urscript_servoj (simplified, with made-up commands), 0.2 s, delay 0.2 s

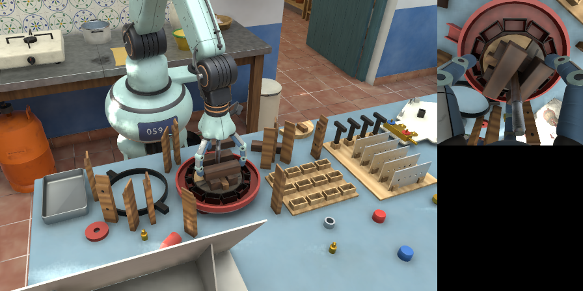R joints -10 22 110 -2 40 11, 441 82 103, 0 1 -100, 100 0 0, 115, tips 0 -65 147, 57 33 147, -57 33 147. Torso joints 280. Base. Camera 1129 -180 687, -75 29 -59, 36 93 1
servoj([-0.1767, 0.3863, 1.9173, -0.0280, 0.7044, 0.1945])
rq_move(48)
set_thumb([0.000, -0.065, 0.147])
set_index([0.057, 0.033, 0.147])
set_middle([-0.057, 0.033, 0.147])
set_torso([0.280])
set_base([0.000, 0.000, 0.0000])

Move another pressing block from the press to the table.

servoj([-0.1763, 0.3980, 1.9219, -0.0285, 0.6860, 0.1948])
rq_move(58)
set_thumb([0.000, -0.062, 0.147])
set_index([0.055, 0.031, 0.147])
set_middle([-0.054, 0.031, 0.147])
